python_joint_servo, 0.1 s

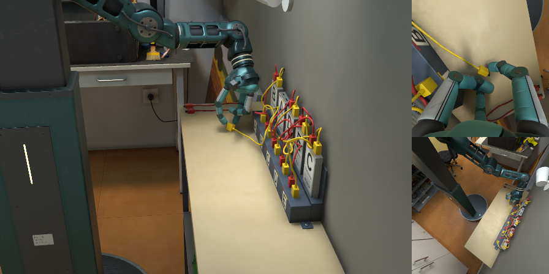R joints 76 47 37 -43 -84 -110, 115 -504 34, -14 22 -97, 84 55 0, 28, tips 0 17 118, 22 13 152, -22 13 153. Torso joints 670. Base. Camera -1161 -282 688, 87 -10 -48, -11 -99 0
arm.servo_j([1.327, 0.821, 0.651, -0.746, -1.474, -1.923])
arm.gripper.move(0.028)
arm.move_thumb(0.000, 0.017, 0.118)
arm.move_index(0.022, 0.013, 0.152)
arm.move_middle(-0.022, 0.013, 0.153)
torso.move(0.670)
base.move(0.000, 0.000, 0.000)

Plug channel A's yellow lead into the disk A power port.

arm.servo_j([1.327, 0.833, 0.590, -0.750, -1.437, -1.888])
arm.move_thumb(0.001, 0.016, 0.118)
arm.move_middle(-0.023, 0.013, 0.152)
